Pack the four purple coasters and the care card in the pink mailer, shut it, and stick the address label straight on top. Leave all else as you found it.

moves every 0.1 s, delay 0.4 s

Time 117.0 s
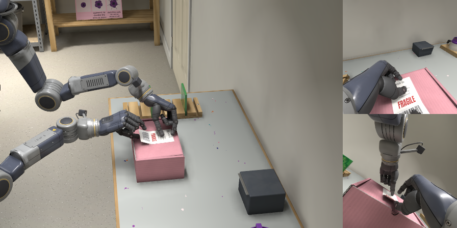C531 R471728599578561510561421508011t513528624i515565625m507544574r490540566l479539560e371724526 L495731603511581443401504487010t516471625i515436626m507457574r490460566l478461560e390717642

R505511497t496488503 L480504499t494503500
Rt495483505 L478505498
Rt494479505 L478505497t496505501
Rt494476506 L479505497t497506501
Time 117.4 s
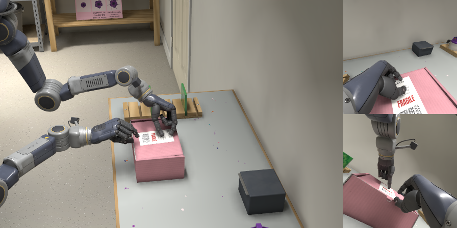C531 R466732593579561512560421508000t519540621i515565625m507544574r490540566l479539560e370722516 L493732603511582443401505487005t515468624i515438625m507457574r490460566l478461560e388718642

Rt493473505 L479505497t497507502
Rt492471505 L480505497t497508502
Rt492469505 L486504498t497509502
Rt492466505
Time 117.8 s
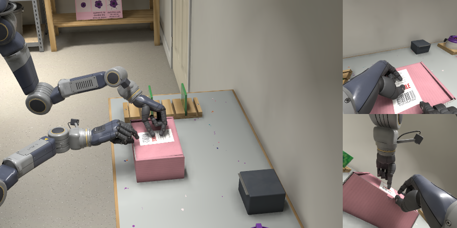C531 R466732593579561512560420508000t518543620i515565625m507544574r490540566l479539560e370722516 L485732603512582443401505487003t513466623i515438625m507457574r490460566l478461560e382720641

Rt491464504 L498504499t497508501
Rt491463504
Rt491462503 Lt498508501
R497507493t491460503 L499495501
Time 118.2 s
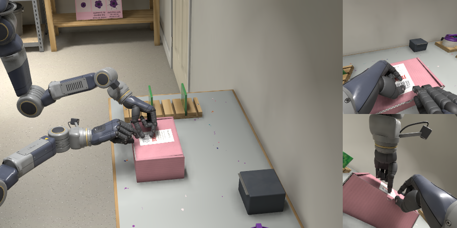C531 R466732593579560512560420508000t518541621i515565625m507544574r490540566l479539560e370722517 L477732602512582443401505487004t514467624i515438625m507457574r490460566l478461560e374722640

R487501487498501502500t491460502 L499481504
R483487476498501505500t490460501e502491469 L495468518t500501500
R484467465499500508500t498493499e500487463 L488462535t502495499
R485458460498500510500t505521500e495486465 L483461545t502494499
